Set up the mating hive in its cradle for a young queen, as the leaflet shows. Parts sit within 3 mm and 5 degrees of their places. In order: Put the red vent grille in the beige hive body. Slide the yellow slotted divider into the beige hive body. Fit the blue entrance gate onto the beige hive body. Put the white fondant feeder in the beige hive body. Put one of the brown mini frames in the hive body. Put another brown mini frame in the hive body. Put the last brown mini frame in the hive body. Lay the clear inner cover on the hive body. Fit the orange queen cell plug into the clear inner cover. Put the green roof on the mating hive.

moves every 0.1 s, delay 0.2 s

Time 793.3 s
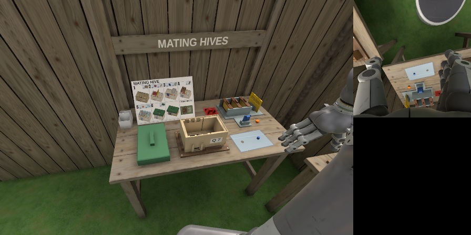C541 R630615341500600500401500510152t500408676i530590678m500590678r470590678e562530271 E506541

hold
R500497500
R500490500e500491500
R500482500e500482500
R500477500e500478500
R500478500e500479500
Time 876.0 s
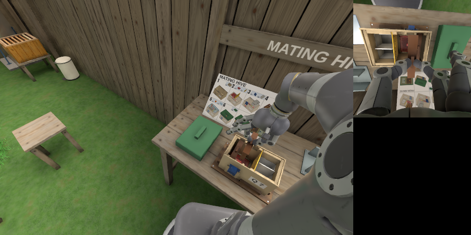C547 R581631339493600506421491561002t500487676i530600675m500512678r470596676e540524256 E509547

R501505500501500501500
R500507499
R500508499
R500509500
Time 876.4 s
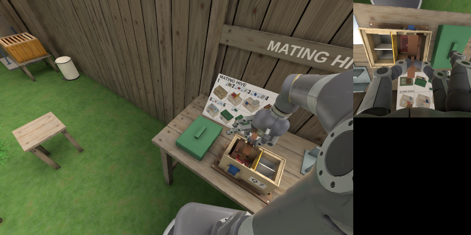C547 R581633339492599506421490561002t500487676i530600675m500512678r470596676e541524256 E509547

R500511500
R500517500
R500523500
R500528500
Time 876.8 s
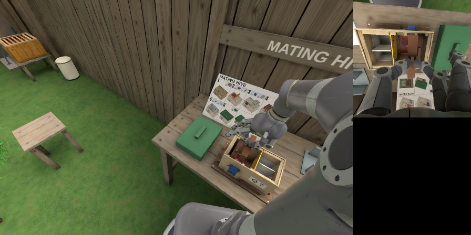C547 R581637339492599506421490561002t500487676i530600675m500512678r470596676e542524257 E509547

R500530500
R500527500
R500521500
R500514500
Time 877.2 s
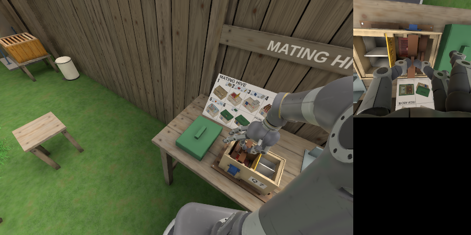C547 R581650339492599506421490561002t500487676i530600675m500512678r470596676e548525262 E509547

R500509500
R500504500
R500501500
hold
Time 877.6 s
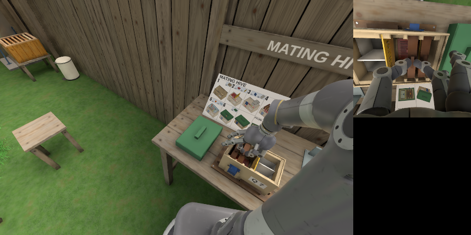C547 R581656339492599506421490561002t500487676i530600675m500512678r470596676e552525265 E509547

hold
Rt500506497i500499500m500490496
Rt500501500i500499500m500499500
Rt500498500i500501500m500501500
Rt500497500i500501500m500503500
Rt500496500m500503500
Rt500496500m500503500
Rm500502500
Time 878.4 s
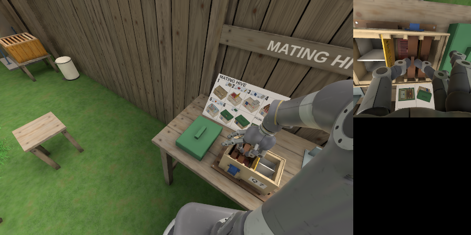C547 R581656339492599507421490561007t500485676i530600674m500515679r470596676e552525265 E509547

hold
Ri500501499r500502499
Ri500503498r500504498
R500496500
R500490500r500502499
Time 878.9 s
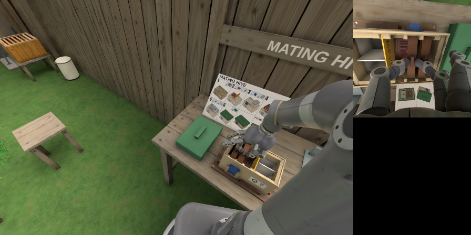C547 R581656339492599507421490561013t500481676i530600675m500517678r470596676e552525265 E509547

R502483499i500511493r500512493
R506476499i500516490r500518489
R518475497i500515489r500519487
R533482495i500512491r500514490
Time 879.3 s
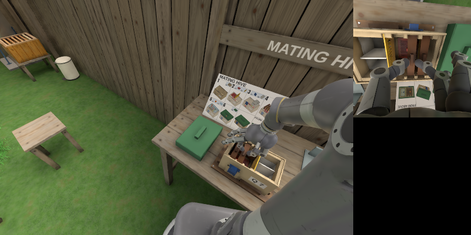C547 R581652338492599507421490560013t500481676i530605672m500517678r470601673e549525263 E509547

R546490493i500508494r500508494
R555495491i500505496r500505496
R558498490e530505508
R559500490
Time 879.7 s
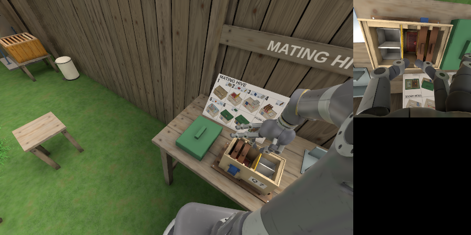C547 R594643337492599507421489560013t500481676i530622659m500517679r470622659e551525262 E509547

R562501490r500501499
R561502490499499499500
R559502491
R558502491
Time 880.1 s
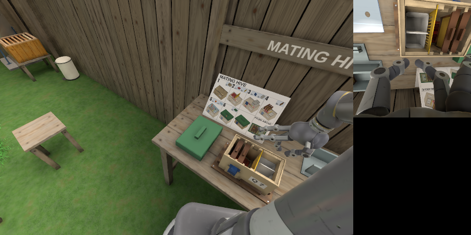C547 R620643333491599507421489560013t500481676i530624657m500517679r470624657e565528266 E509547

R558503490
R558503491
R559503491
R559503491
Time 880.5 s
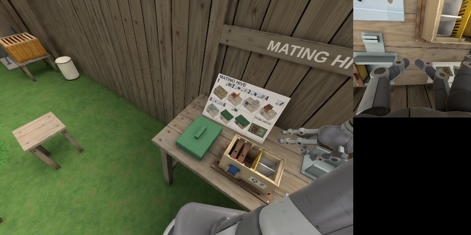C547 R647644329491599506420490560013t500481676i530624657m500517679r470624657e581534270 E509547

R558504490
R558505491
R558506491
R558507490
